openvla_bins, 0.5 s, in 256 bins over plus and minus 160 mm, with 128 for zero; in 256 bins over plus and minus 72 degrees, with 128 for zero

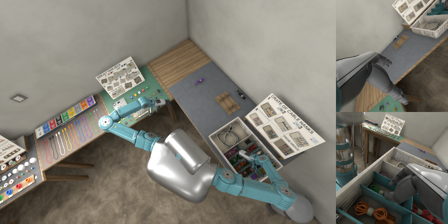R 564 374 1263, -16 55 82, -52 -75 41, 12, tips 15 28 124, 15 65 125, 6 45 64. L -39 -36 1275, 18 37 91, -86 50 -4, 96, tips 15 12 123, 21 -106 124, 4 -106 125. Base. Camera 1450, -17 -37 -91

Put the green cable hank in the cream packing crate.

130 108 92 128 128 128 56 128 128 128 128 128 128 128 127 136 128 128 128 128 128 128 255 128 128 128 128 128 128 128 128 128 128 128 128
